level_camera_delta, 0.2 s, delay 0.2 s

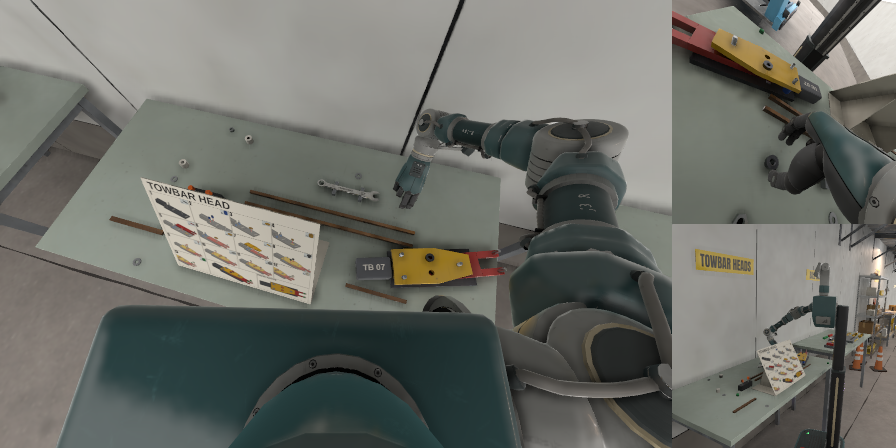R 227 682 357, 0 100 -1, -39 -1 -92, 49, tips 15 15 124, 24 78 126, 6 78 125, -10 41 66, -21 39 60. Base. Head 1 69. Camera 730, 0 93 36, 100 0 0

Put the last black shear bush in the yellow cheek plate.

R501502501500500500498t500502500i500498500m500498500r500500500l501500500 B500500500 E499500
